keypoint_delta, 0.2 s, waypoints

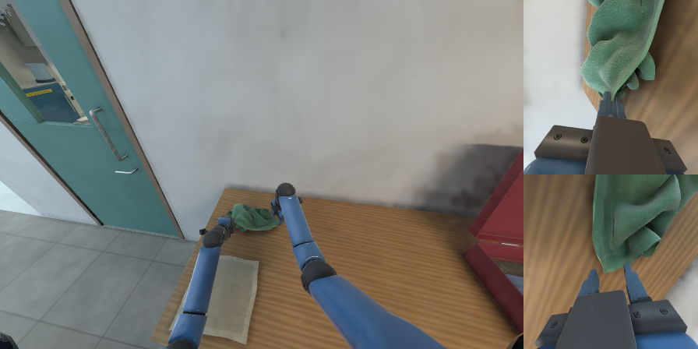R 78 712 557, -9 98 17, -43 -19 88, 47. L -154 722 548, 13 56 82, -9 83 -55, 4. Base. Head 0 38. Camera 766, 0 62 79, 100 0 0

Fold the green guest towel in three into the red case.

R490503514510498482510510484 L500500500501496502500504497 B500500500 E499500
